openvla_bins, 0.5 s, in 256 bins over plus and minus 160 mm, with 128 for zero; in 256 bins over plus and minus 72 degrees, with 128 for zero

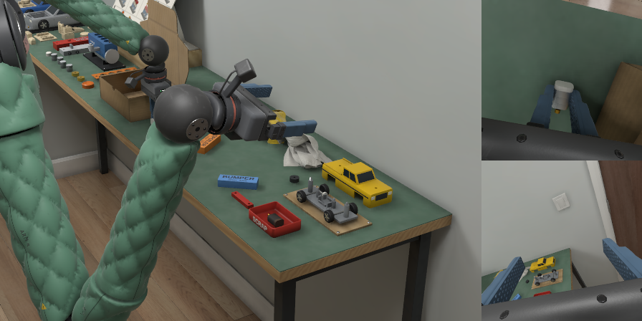R 74 -86 1324, 77 -8 63, 57 53 -63, 110. L -247 -124 2367, 0 90 43, -48 -38 79, 23. Base. Camera 935, 0 -90 -43

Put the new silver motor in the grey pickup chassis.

128 128 128 128 128 128 255 170 129 75 129 111 119 0 128 128 128
